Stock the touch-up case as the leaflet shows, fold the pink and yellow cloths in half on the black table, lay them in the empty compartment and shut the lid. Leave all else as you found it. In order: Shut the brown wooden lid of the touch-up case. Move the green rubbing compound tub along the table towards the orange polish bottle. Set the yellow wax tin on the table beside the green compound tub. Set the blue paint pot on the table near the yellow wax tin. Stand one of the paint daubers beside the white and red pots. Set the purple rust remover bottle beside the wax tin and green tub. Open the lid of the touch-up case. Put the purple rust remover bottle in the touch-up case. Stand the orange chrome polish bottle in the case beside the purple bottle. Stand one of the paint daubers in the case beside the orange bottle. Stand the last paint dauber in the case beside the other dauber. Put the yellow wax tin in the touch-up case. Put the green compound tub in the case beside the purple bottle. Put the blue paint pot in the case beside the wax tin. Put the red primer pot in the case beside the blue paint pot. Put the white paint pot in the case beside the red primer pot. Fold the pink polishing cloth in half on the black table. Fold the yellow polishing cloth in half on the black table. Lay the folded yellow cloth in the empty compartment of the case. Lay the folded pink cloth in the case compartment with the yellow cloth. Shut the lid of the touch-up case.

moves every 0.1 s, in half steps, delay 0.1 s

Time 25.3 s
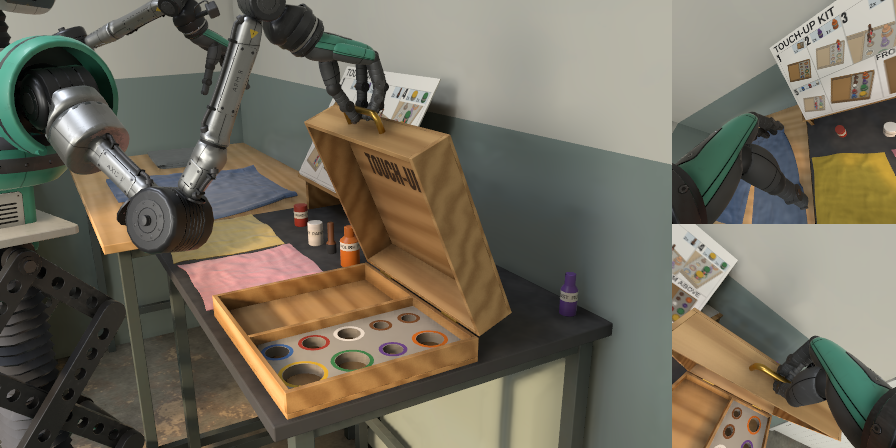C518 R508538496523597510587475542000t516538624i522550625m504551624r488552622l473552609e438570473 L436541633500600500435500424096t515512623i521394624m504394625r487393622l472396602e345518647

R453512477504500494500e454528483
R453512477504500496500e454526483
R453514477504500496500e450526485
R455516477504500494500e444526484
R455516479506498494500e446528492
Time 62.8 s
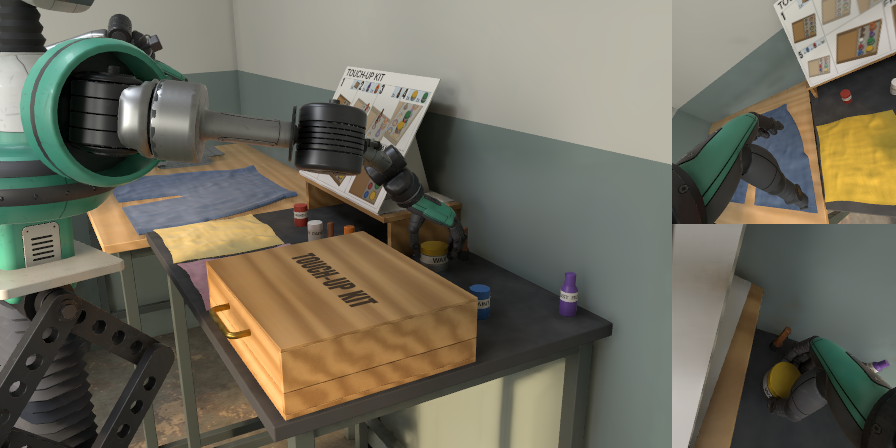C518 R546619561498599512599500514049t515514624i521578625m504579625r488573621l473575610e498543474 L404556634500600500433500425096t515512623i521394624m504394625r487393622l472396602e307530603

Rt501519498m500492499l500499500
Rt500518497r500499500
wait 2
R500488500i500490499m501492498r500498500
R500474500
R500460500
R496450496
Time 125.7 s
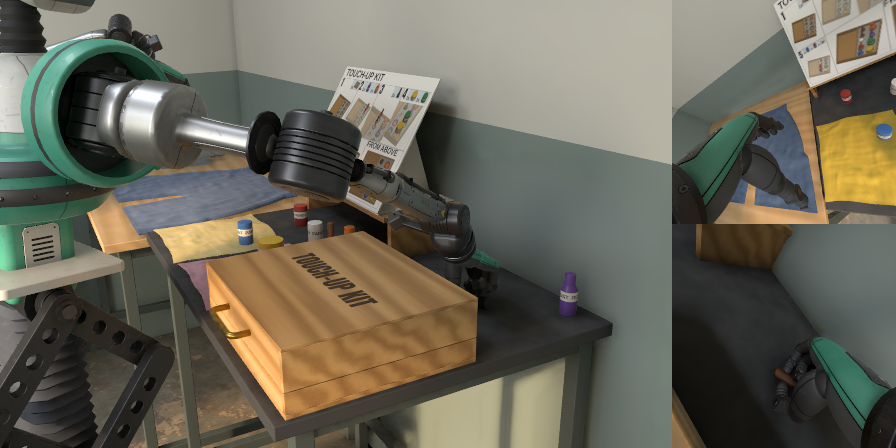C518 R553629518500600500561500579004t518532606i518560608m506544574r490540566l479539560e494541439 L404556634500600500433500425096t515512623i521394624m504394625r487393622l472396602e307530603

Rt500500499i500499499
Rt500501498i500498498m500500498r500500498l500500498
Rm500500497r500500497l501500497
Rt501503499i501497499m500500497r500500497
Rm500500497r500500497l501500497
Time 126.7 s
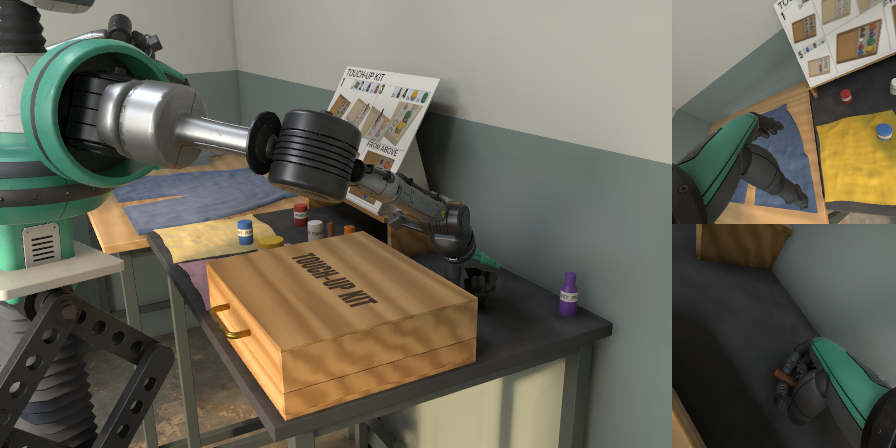C518 R553629517500600500561500579002t518533606i519558607m506544568r491541560l479540555e494541439 L404556634500600500433500425096t515512623i521394624m504394625r487393622l472396602e307530603

hold
hold
R500498500
R502496500
R502492498502500502500
R504486498504500502500
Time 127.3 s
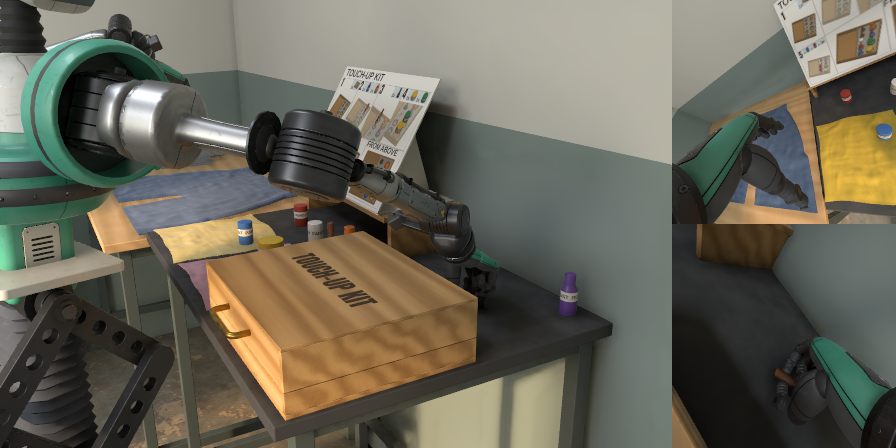C518 R553629517499600500561501579002t518534606i518558608m506544567r490541559l479540554e494541439 L404556634500600500433500425096t515512623i521394624m504394625r487393622l472396602e307530603

R504482496504500504500
R504482496506500506500
R504484496506500506500
R506486494504500506500
R508484494504500506500
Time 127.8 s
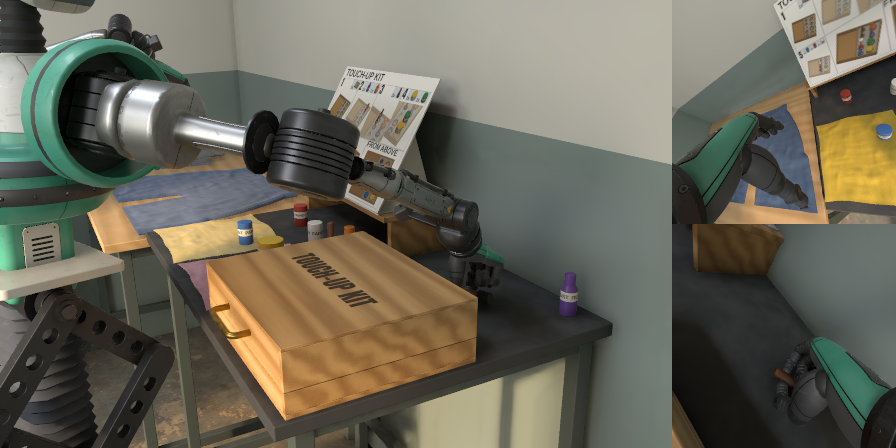C518 R554625517496600504561500579002t518534606i518558608m506544567r490541559l479540554e493540438 L404556634500600500433500425096t515512623i521394624m504394625r487393622l472396602e307530603

R508486494504500506500
R508486492504500506500
R508486492504500506500
R510488492504500506500
R510490492506500504500
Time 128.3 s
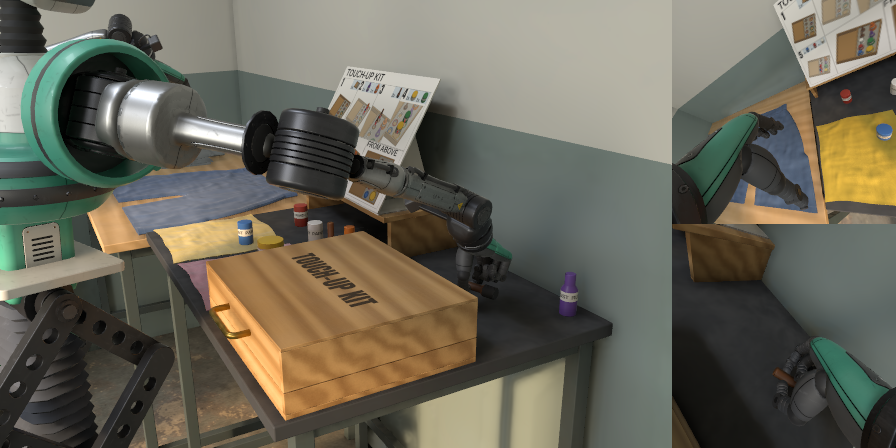C518 R556621515490599507561500579002t518534606i518558608m506544567r490541559l479540554e493540437 L404556634500600500433500425096t515512623i521394624m504394625r487393622l472396602e307530603

R510490492506500504500
R512492488504500506500
R512492490504500506500
R512492490504500506500
R512494490506500506500
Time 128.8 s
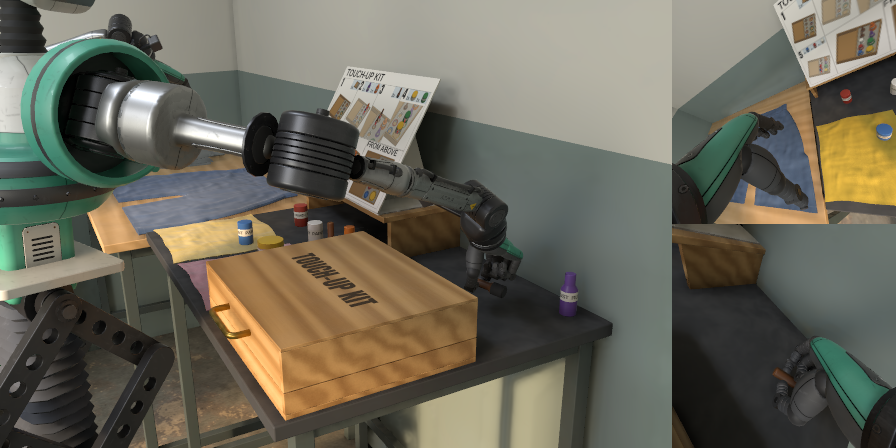C518 R559619513485598511561500579002t518534606i518558608m506544567r490541559l479540554e493540438 L404556634500600500433500425096t515512623i521394624m504394625r487393622l472396602e307530603

R512494490506500506500
R512496490504500506500
R512496490504500504500
R514498488506500504500
R512500488506500506500
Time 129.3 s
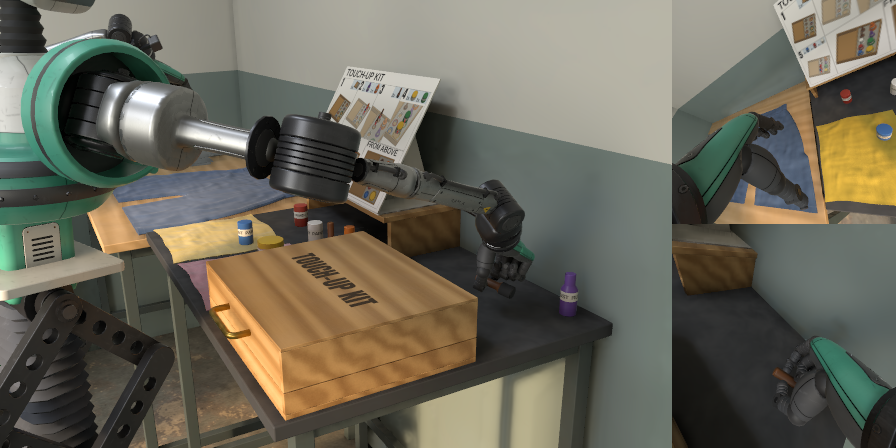C518 R562618511480597515561500579002t518534606i518558608m506544567r490541559l479540554e494542439 L404556634500600500433500425096t515512623i521394624m504394625r487393622l472396602e307530603

R512500490504500506500
R510500492502500504500
R508500494502500504500
R506500496
hold
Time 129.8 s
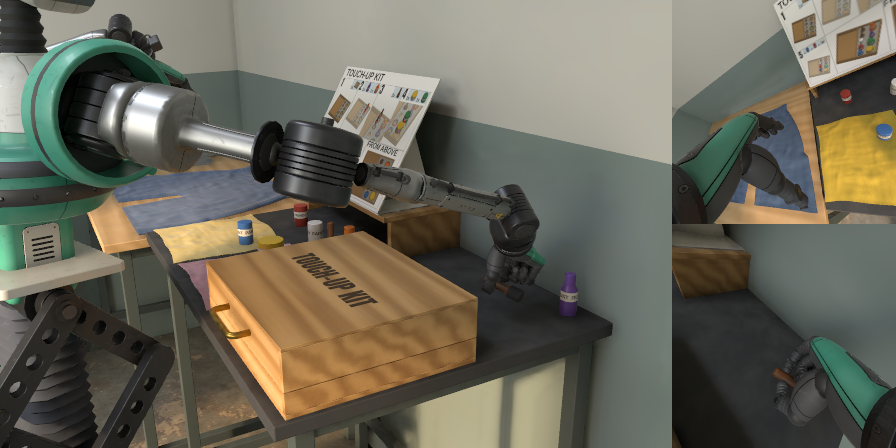C518 R565618509476595519561500579002t518534606i518558608m506544567r490541559l479540554e494544442 L404556634500600500433500425096t515512623i521394624m504394625r487393622l472396602e307530603

hold
hold
R500490500
R500480500
R500466498
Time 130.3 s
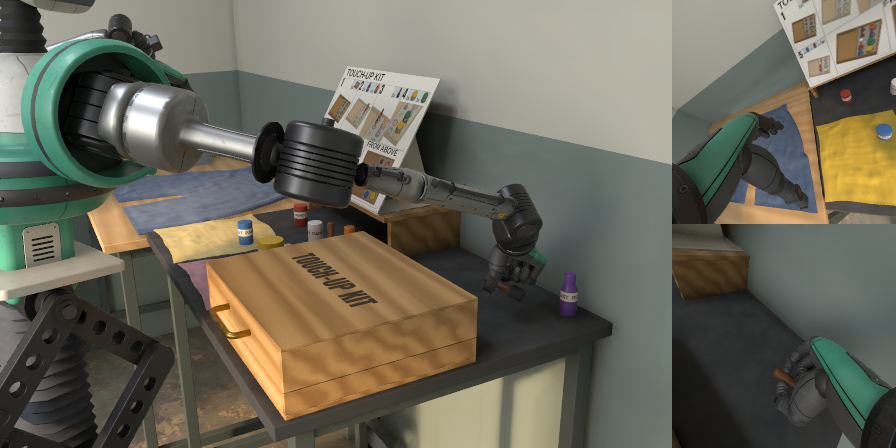C518 R565617508476595519561500579002t518534606i518558608m506544567r490541559l479540554e494544442 L404556634500600500433500425096t515512623i521394624m504394625r487393622l472396602e307530603

R498458498
R498454500
R496458502
R494462504504496504500
R490464504506494510500
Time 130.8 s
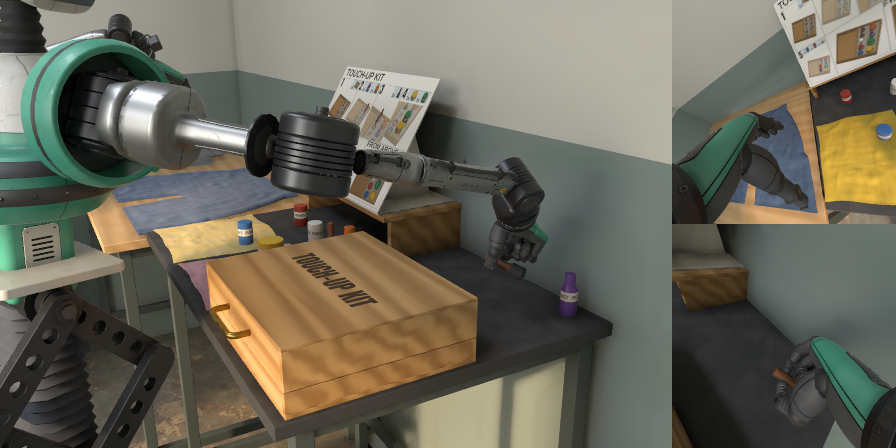C518 R565607509476595519561500579002t518534606i518558608m506544567r490541559l479540554e494540439 L404556634500600500433500425096t515512623i521394624m504394625r487393622l472396602e307530603

R488464504508492514500
R484462508510490514500
R480464509510488514500
R478464509510488516500
R478470511508490516500
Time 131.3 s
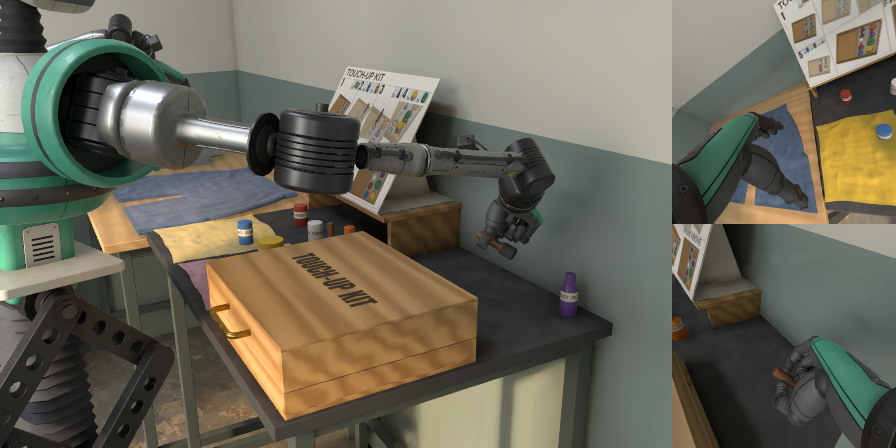C518 R560597510463590523554501584002t518534606i518558608m506544567r490541559l479540554e494539440 L404556634500600500433500425096t515512623i521394624m504394625r487393622l472396602e307530603

R480472509508490516500e506494514
R480474509510488516500
R480476509510488516500t499501499
R478478511510490516500
R478480511510490516500
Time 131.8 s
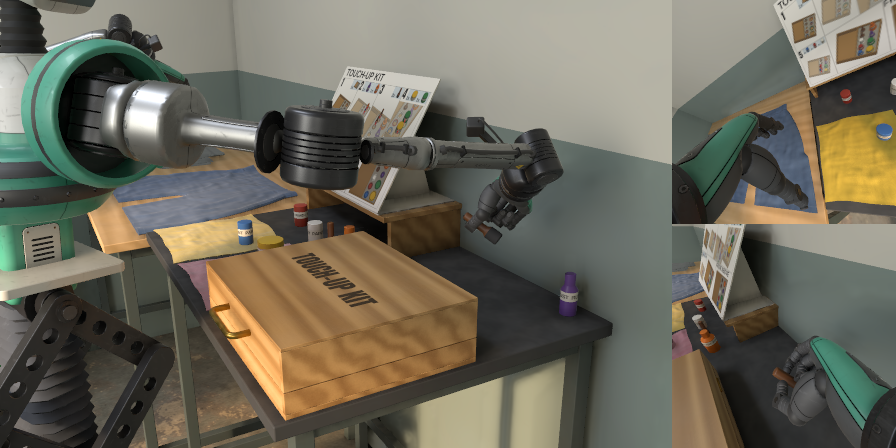C518 R554590513448582526546501589002t518534606i518558608m506544567r490541559l479540554e496539443 L404556634500600500433500425096t515512623i521394624m504394625r487393622l472396602e307530603

R476484509510490514500
R474486511508490516500
R474488511507492518500
R474490511505494518500
R472494511505494518500
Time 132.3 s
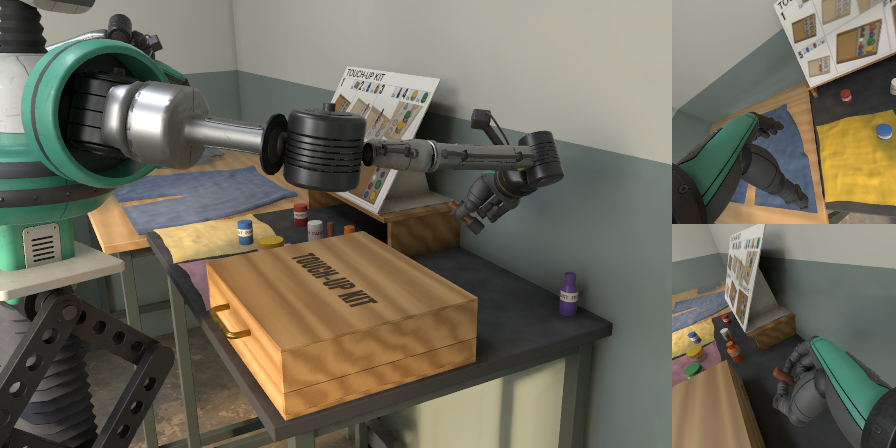C518 R548586516435571527539500592002t517534606i518558608m506544567r490541559l479540554e496540447 L404556634500600500433500425096t515512623i521394624m504394625r487393622l472396602e307530603

R472494513505494520500
R470496513505494520500
R470500513505494520500
R468502513505494518500e496524504
R468500513505496520500e496528502
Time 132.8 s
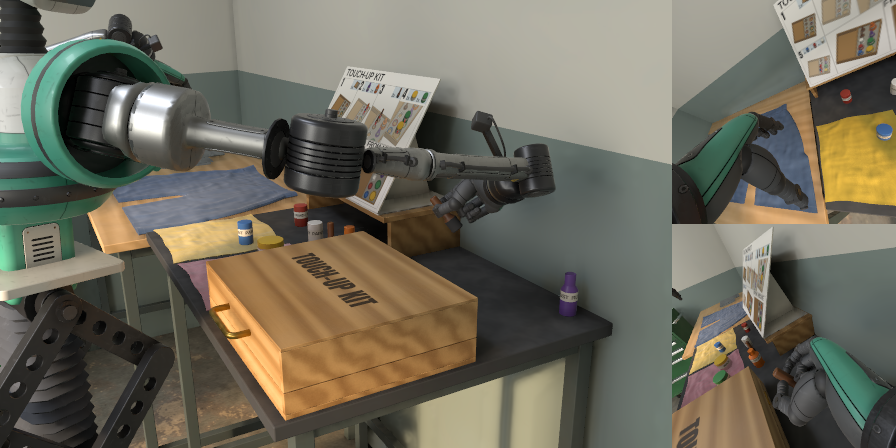C518 R539585520422557526534502594002t517534606i518558608m506544567r490541559l479540554e496542448 L404556634500600500433500425096t515512623i521394624m504394625r487393622l472396602e307530603

R468500513505496520500e494524500
R468500513505494518500e496522504
R468502515505494518500e496524504
R468502515505494520500e494524504
R468502515505494520500e494526506
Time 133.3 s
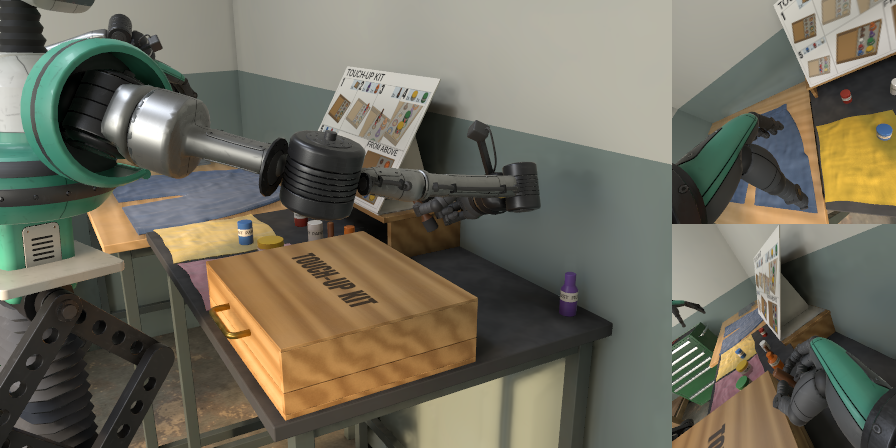C518 R531585523413542525529503596002t517534606i518558608m506544567r490541559l479540554e495549449 L404556634500600500433500425096t515512623i521394624m504394625r487393622l472396602e307530603

R470500513507494518500e492524504
R468502513507494518500e490526504
R468502513505496520500e490528502
R468500515505496520500e490528502
R466502515505494520500e490528504
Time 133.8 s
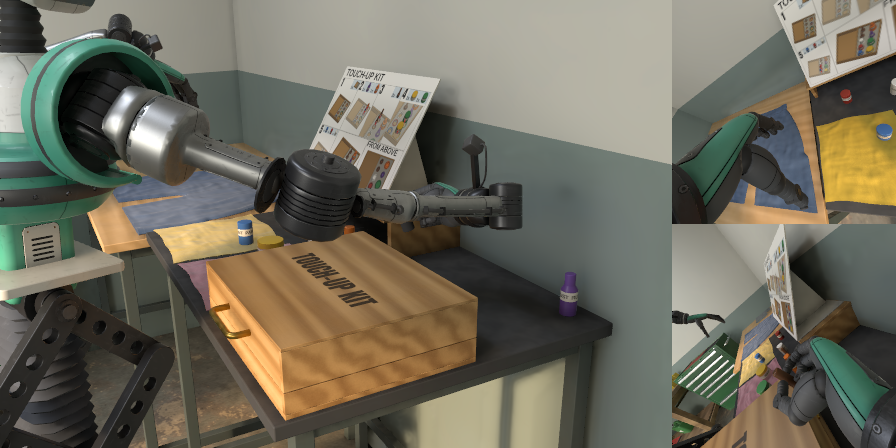C518 R522585527406525523524502597002t517534606i518558608m506544567r490541559l479540554e493555450 L404556634500600500433500425096t515512623i521394624m504394625r487393622l472396602e307530603

R466502515505494518500e488530506
R466502515505494518500e486532506
R468500513505494520500e486532506
R468502513505494520500e486532506
R470502513506496516500e486528504
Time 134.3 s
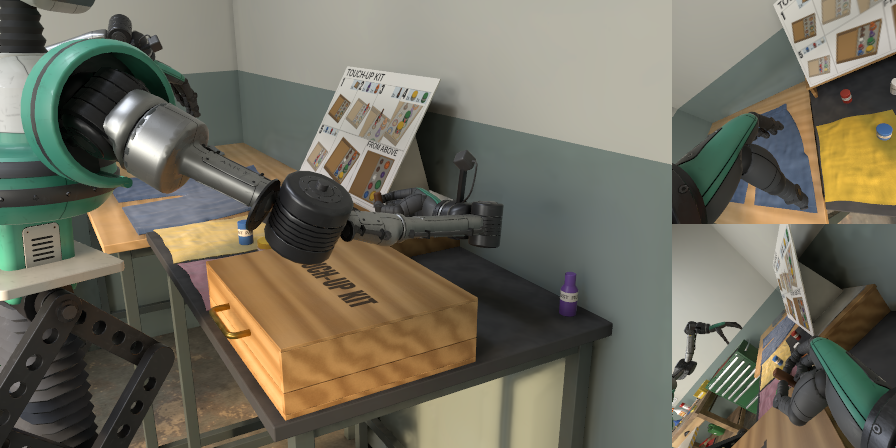C518 R513584530402507519519501598002t517534606i518558608m506544567r490541559l479540554e490563451 L404556634500600500433500425096t515512623i521394624m504394625r487393622l472396602e307530603

R476502511504496514500e486522504
R482500507504498510500e490518506
R488500504502498508500e492514504
R494500502e494508502
hold
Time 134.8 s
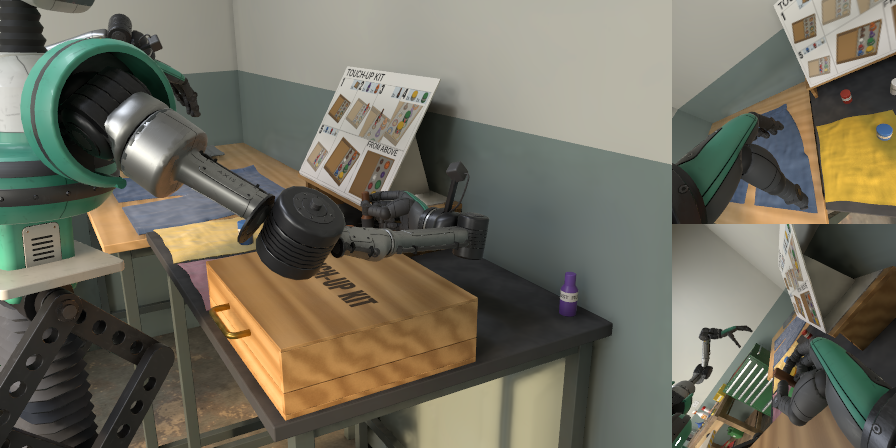C518 R508584532401496516516500599002t517534606i518558608m506544567r490541559l479540554e487569452 L404556634500600500433500425096t515512623i521394624m504394625r487393622l472396602e307530603

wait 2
R500502500
R500504500
R500508500e494510506
R500508500500500502500e492514508
R498510500e494512508
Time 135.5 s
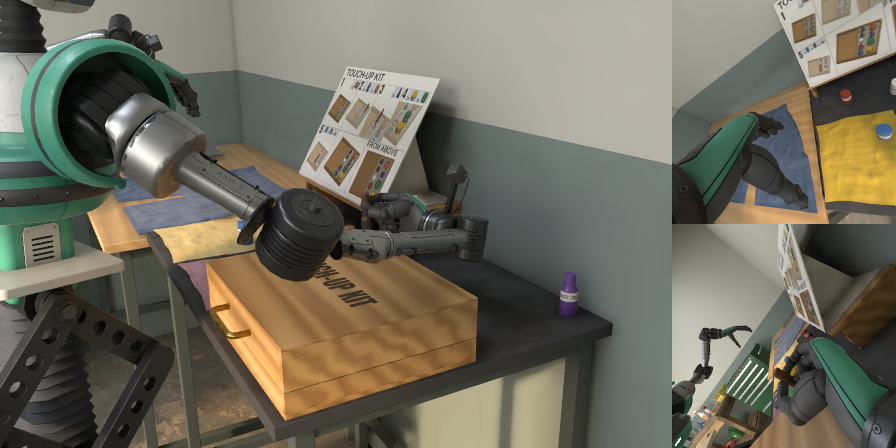C518 R508585533401497516516500599002t517534606i518558608m506544567r490541559l479540554e487570453 L404556634500600500433500425096t515512623i521394624m504394625r487393622l472396602e307530603

R498508498
R500508498502500500500
R500510500502500502500
R500510500
R500508500
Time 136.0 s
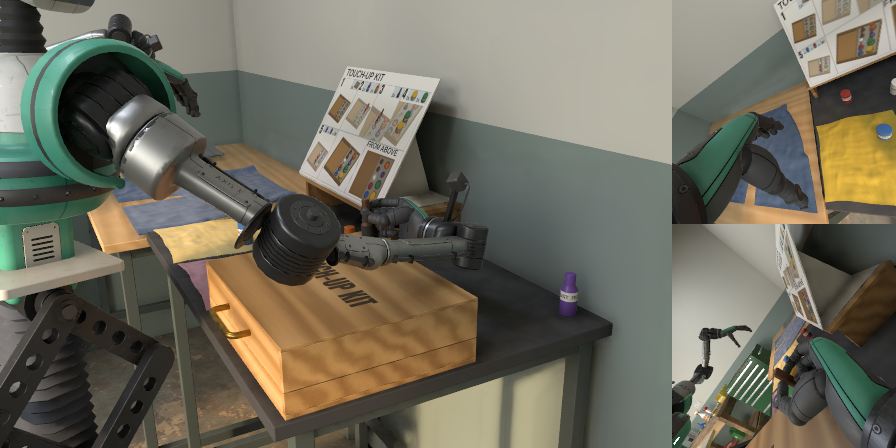C518 R508588532401495516516500599002t517534606i518558608m506544567r490541559l479540554e486572455 L404556634500600500433500425096t515512623i521394624m504394625r487393622l472396602e307530603

R500508500
R498508500
R500508498
R500510498
R500498500
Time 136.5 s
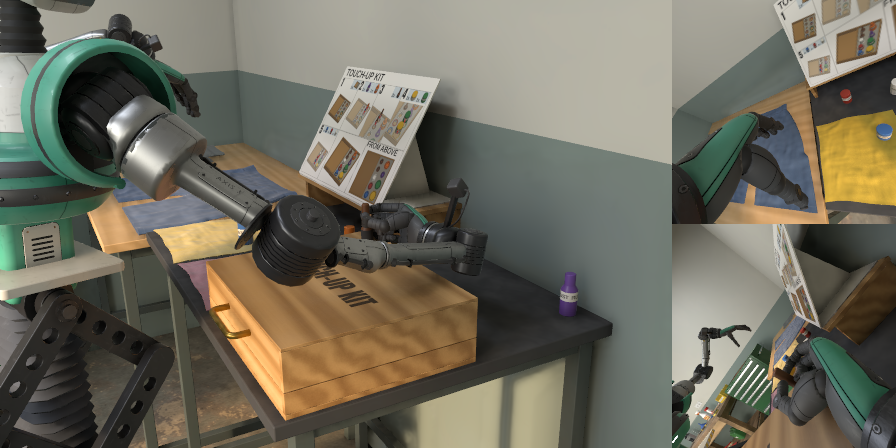C518 R508590532402494516516499599002t518534606i518558608m506544567r490541559l479540554e485573456 L404556634500600500433500425096t515512623i521394624m504394625r487393622l472396602e307530603

hold
hold
hold
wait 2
Rt500501500
Rt500501500i500499500
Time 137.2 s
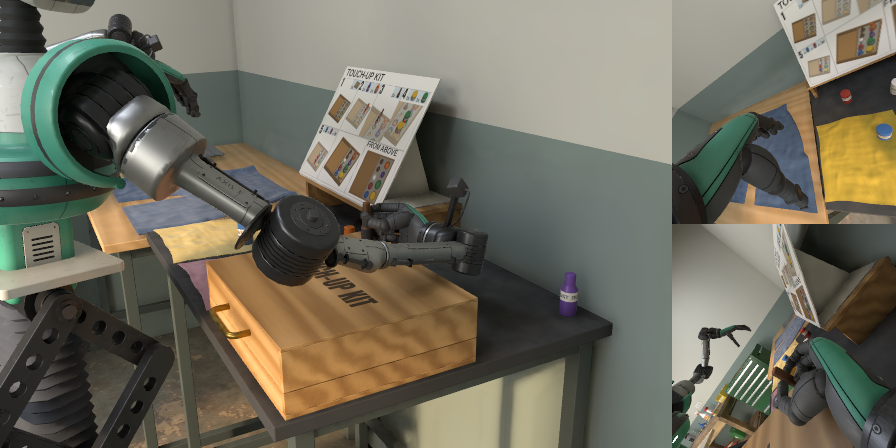C518 R508589532401494516516500599002t517534606i518558608m506544567r490541559l479540554e485573456 L404556634500600500433500425096t515512623i521394624m504394625r487393622l472396602e307530603

Rt500499500i500501500
Rt500498500i500502500
Rt500497500i500502500
Rt500497500i500503500
Rt500494501i499507500m500500502r500500502l500500501
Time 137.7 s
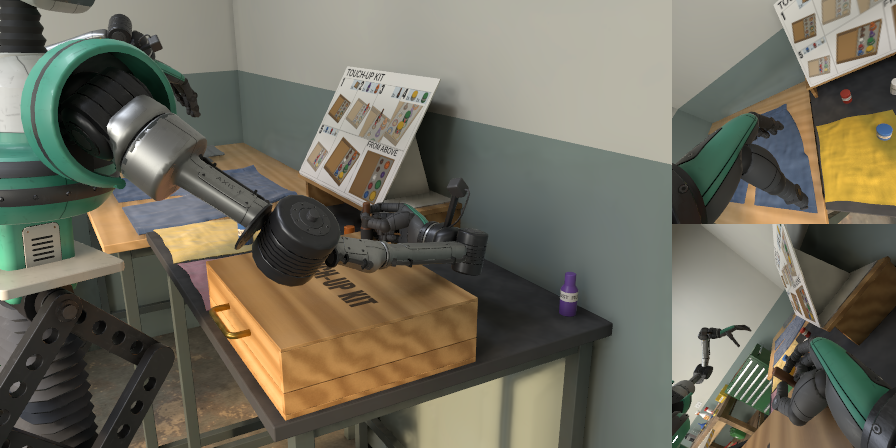C518 R508589532401494516516500599005t517531606i518560608m506544567r490541559l479540554e485573456 L404556634500600500433500425096t515512623i521394624m504394625r487393622l472396602e307530603

Rt499489500i498512499m500500505r500500503l500500502
Rt499490501i498512500m500500506r500500503
Rt499493500l500500502
Rm500500503r500500502
Rr500500502l500500502
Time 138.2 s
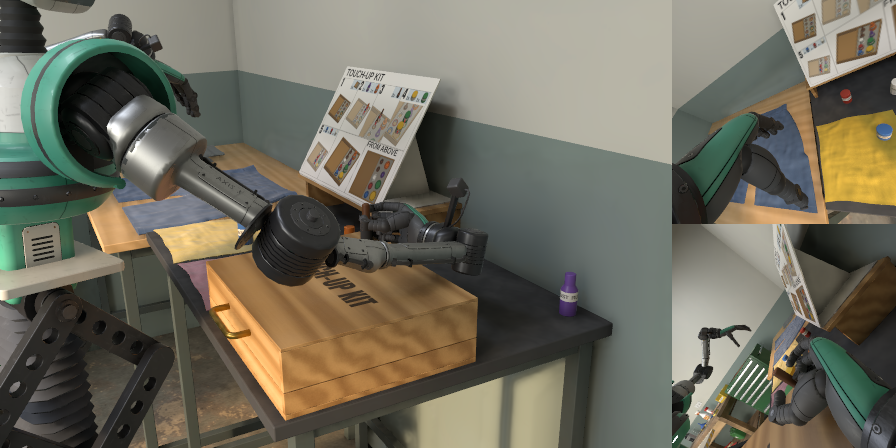C518 R508589532401494516516500599025t516519607i516575608m506544573r490541562l478540556e485573456 L404556634500600500433500425096t515512623i521394624m504394625r487393622l472396602e307530603

Rr500500502
hold
Rr500499501l501500501
Rr500499501
hold
R502498500r500500501l500499501
R510494498498502496500
R516488496496504490500
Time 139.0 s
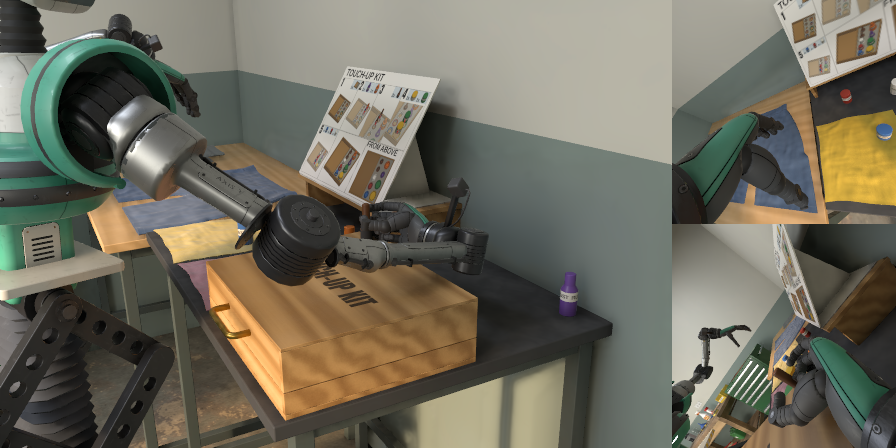C518 R508589532401495516516500599026t516518607i516575608m506543574r490540566l479540559e485572456 L404556634500600500433500425096t515512623i521394624m504394625r487393622l472396602e307530603

R520482495497506482500
R518476495495510478500
R516470494493512474500
R512466494491512472500
R508466496491512470500
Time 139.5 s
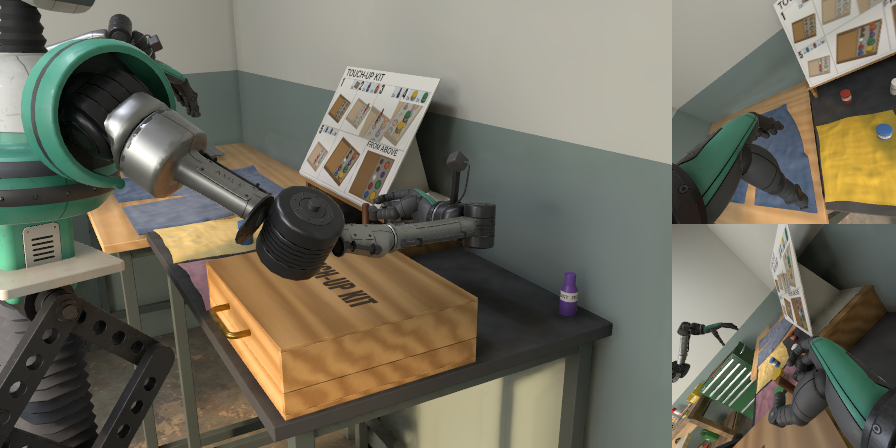C518 R513584531404513524524501597026t516518607i516575608m506543574r490540566l478539559e487568450 L404556634500600500433500425096t515512623i521394624m504394625r487393622l472396602e307530603

R504470498491514470500
R502474498493514472500
R502478498493512472500
R500482498491512472500
R498486498489514472500e499448454
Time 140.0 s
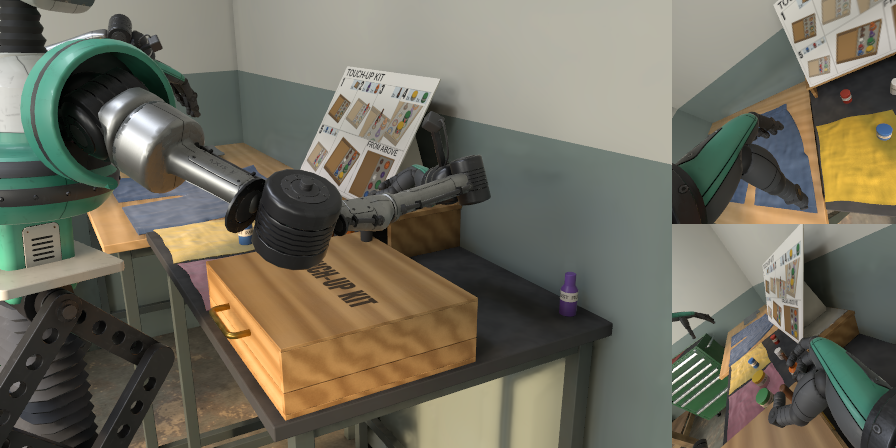C518 R515579531414540532535501594026t516518607i516575608m506543574r490540566l478539559e487559437 L404556634500600500433500425096t515512623i521394624m504394625r487393622l472396602e307530603

R496488500485514474500
R496488500483514475500
R496488500483514477500
R496490500483514477500
R494490502483514477500
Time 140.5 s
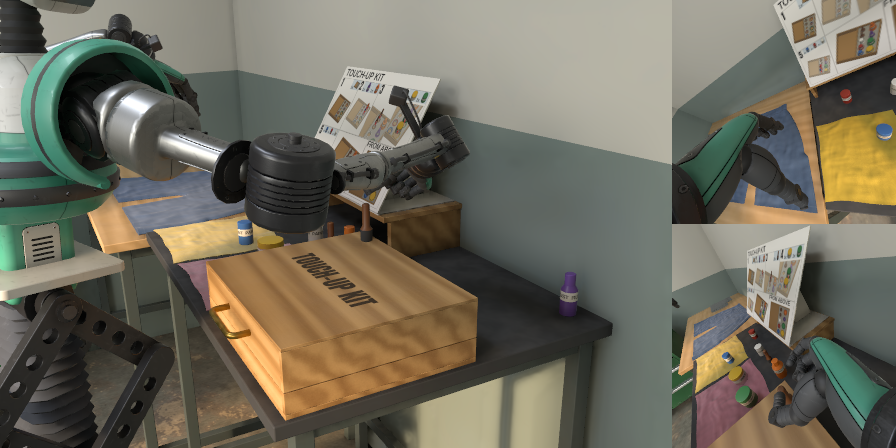C518 R514577531430562534546505588026t516518607i516575608m506543574r490540566l478539559e487545427 L404556634500600500433500425096t515512623i521394624m504394625r487393622l472396602e307530603

R494492502481514475500
R494494500481514475500
R494494500481514475500
R492496502481514477500
R492496502483514477500
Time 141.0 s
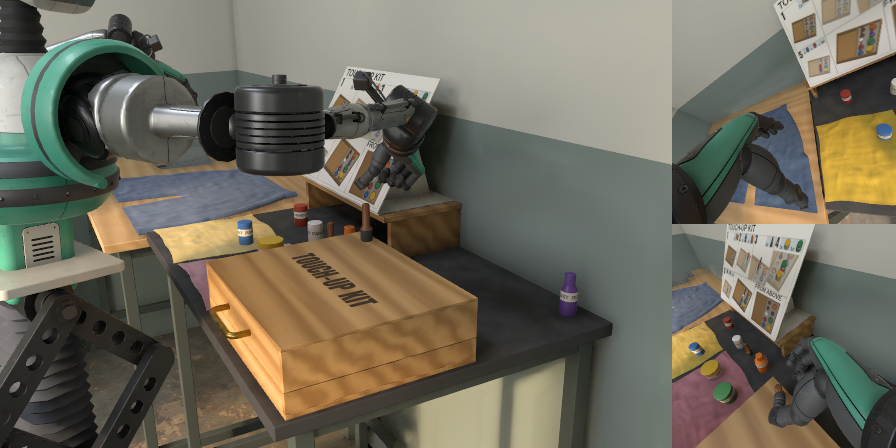C518 R514576531449581529558508581026t516518607i516575608m506543574r490540566l478539559e485529423 L404556634500600500433500425096t515512623i521394624m504394625r487393622l472396602e307530603

R492498502483514477500
R492498502481512475500e500496500
R492498502481512475500e504524502
R492496504483514475500
R494498502483514477500
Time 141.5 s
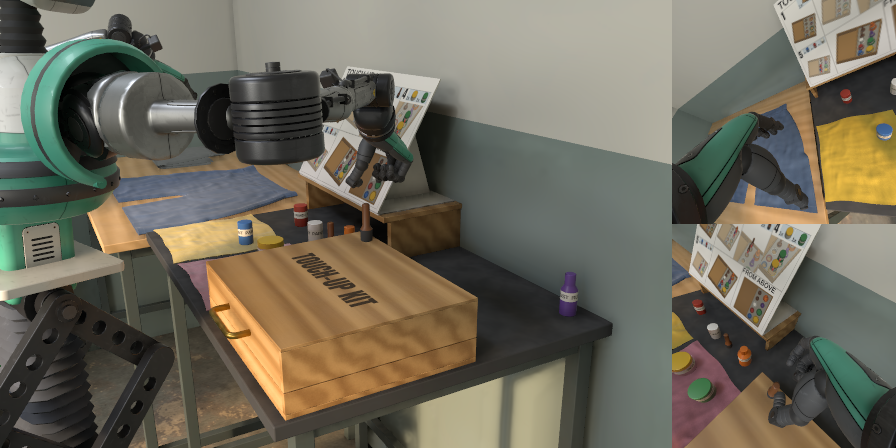C518 R512576531470593519569507572026t516518607i516575608m506543574r490540566l478539559e485526422 L404556634500600500433500425096t515512623i521394624m504394625r487393622l472396602e307530603

R496500500481516477500
R496498502481516475500
R494498504481514475500
R492500502483512479500
R494500502486510484500
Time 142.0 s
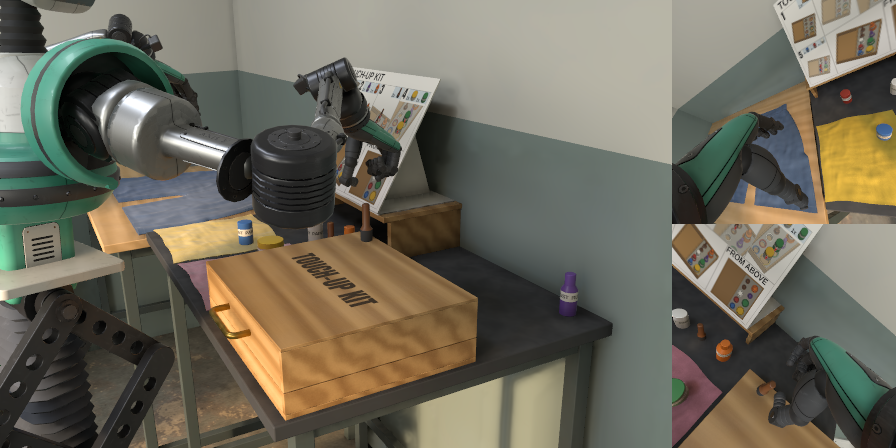C518 R512576531491599506579503562026t516518607i516575608m506543574r490540566l478539559e488544429 L404556634500600500433500425096t515512623i521394624m504394625r487393622l472396602e307530603

R496498502490506488500
R498498500494504492500
R498500500496502496500
hold
hold
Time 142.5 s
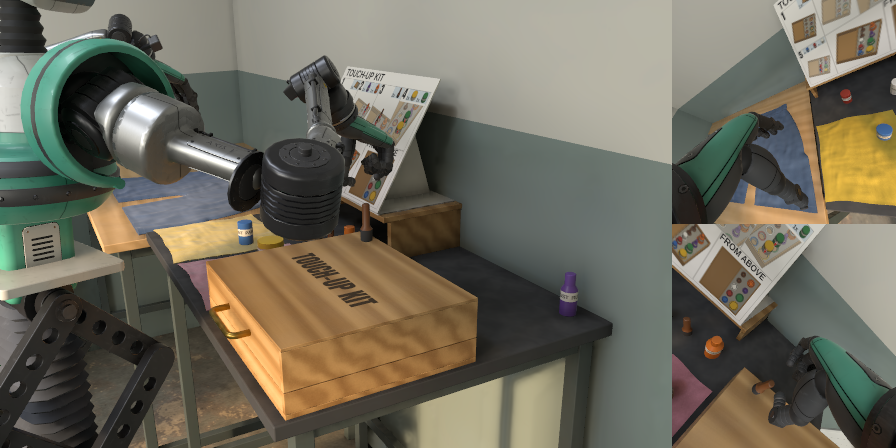C518 R511576532500600500581500558026t516518607i516575608m506543574r490540566l478539559e490549434 L404556634500600500433500425096t515512623i521394624m504394625r487393622l472396602e307530603

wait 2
Rt501498505i500505507m499500506
Rt503489514i501515515m499505525
Rt500479516i503524515m499529544
Rt498474510i507522508m497552541
Rt500483503i506510502m499550524
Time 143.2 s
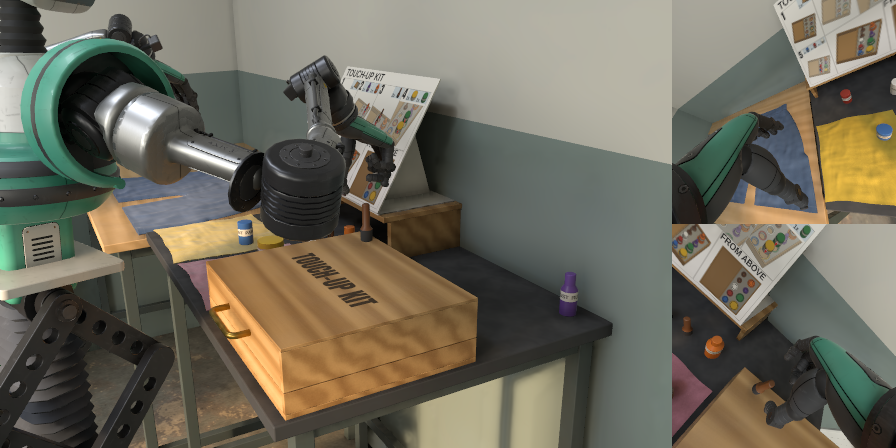C518 R511576532500600500581500558062t517502623i518598625m503559613r490540566l478539559e490549434 L404556634500600500433500425096t515512623i521394624m504394625r487393622l472396602e307530603

Rt499491499i504505499m503532504
Rt499497499m503516499
Rm502508499
hold
Ri501503499
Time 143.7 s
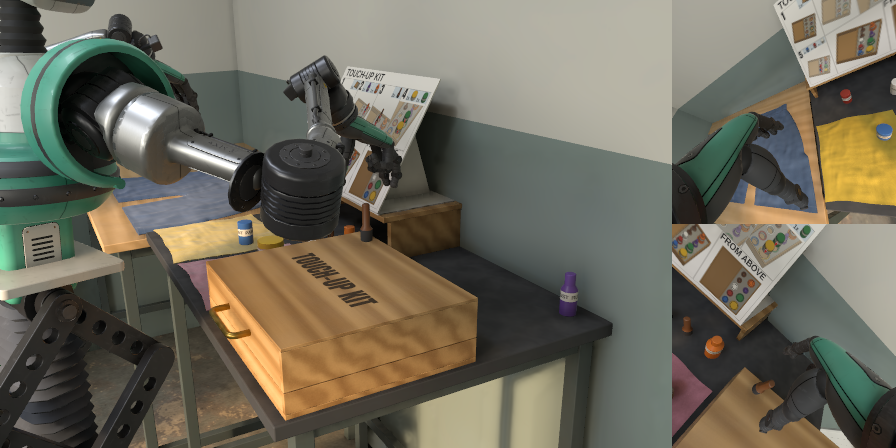C518 R511576532500600500581500558096t516488623i523603625m506606625r490540566l478539559e490549434 L404556634500600500433500425096t515512623i521394624m504394625r487393622l472396602e307530603

hold
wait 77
R500502500t499506501i500498500m500498500
R500508498t499512501i500492501m500492500
R500514498t500516501i500489500m500487500
R500518500t500514500m500488500
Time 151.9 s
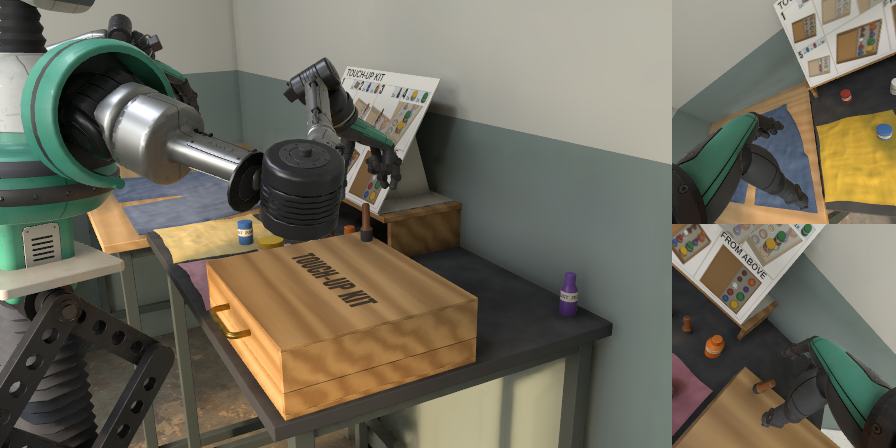C518 R511577531500600500581501558086t515497624i524597627m506601625r490540566l478539559e490549434 L404556634500600500433500425096t515512623i521394624m504394625r487393622l472396602e307530603

R500522500t500513500i500496498m500488500
R500524500t500514500i500494499m500488500
R498524500t500514500i500488500m500488500
R498524500t500512500i500488500m500488500
R500524500i500488500m500488500
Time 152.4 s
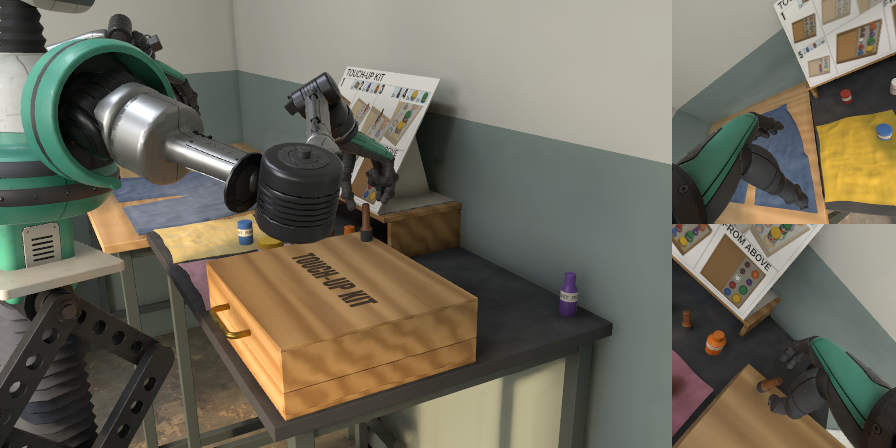C518 R511583532500600500581500558048t515519624i524583625m506581625r490540566l478539559e489550433 L404556634500600500433500425096t515512623i521394624m504394625r487393622l472396602e307530603

R500522498t500501500i500488500m500495500
R500520500t500501500i500495500m500495500
R500518500t500501500i500496500
R500514500t500503500i500499500r500500499
R500508500t500501500i500498500r500499500
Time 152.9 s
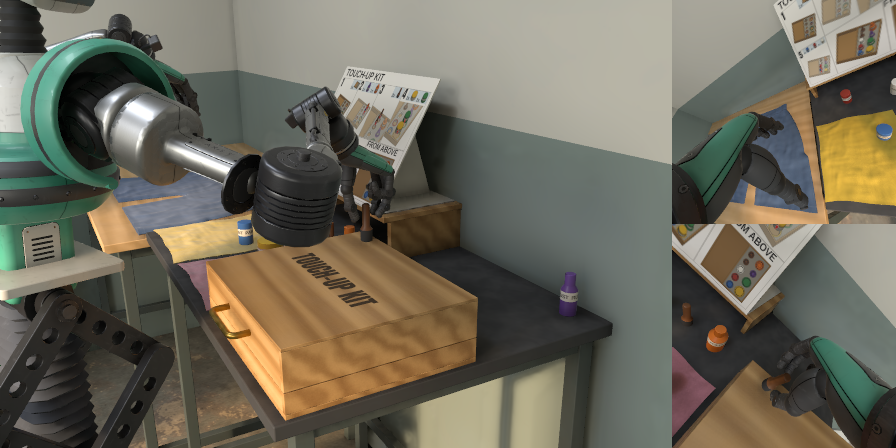C518 R511588531500600500581501558032t515524624i524571625m506570625r490540566l478539559e488550432 L404556634500600500433500425096t515512623i521394624m504394625r487393622l472396602e307530603

Rt500502500i500498500m500498500r500500499
Rt500499500i500499500m500499500r500500501
Rr500501500
Rt500499500m500501500
Rt500503500i500497500m500498500
Rt500505500i500495500m500495500
Rt500505500i500495500r500499500
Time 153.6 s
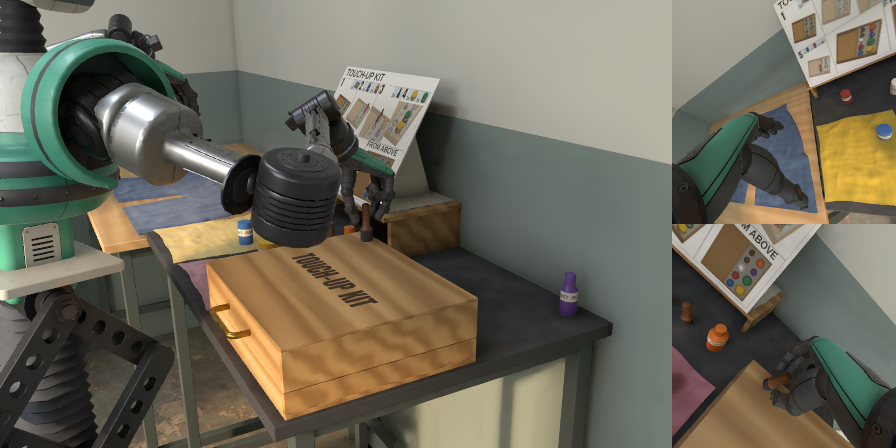C518 R511589531500600500581500558029t515525624i524568625m506569625r490541566l478539559e488551432 L404556634500600500433500425096t515512623i521394624m504394625r487393622l472396602e307530603

Rt500504500i500495500m500495500
Rt500504500i500495500m500495500
Rt500504500i500495500m500495500
Rt500504500i500495500m500495500
Rt500504500i500495500m500495500
